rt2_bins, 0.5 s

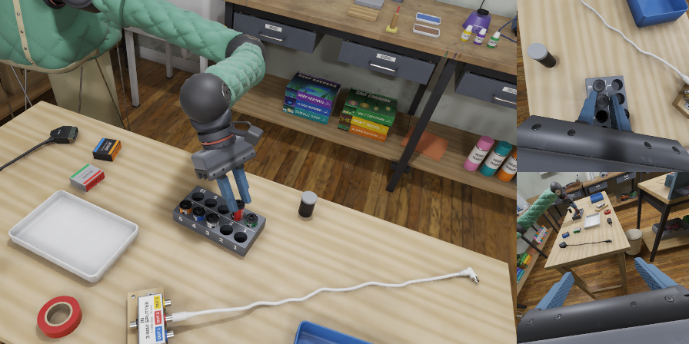R 781 -40 217, 12 87 -47, 99 -16 -5, 110. L 696 889 76, 29 43 -86, 83 -56 0, 24. Camera 1187 972 634, -72 -8 -69, -20 97 10

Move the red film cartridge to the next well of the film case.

0 128 128 128 128 128 128 0 128 127 118 128 128 128 219
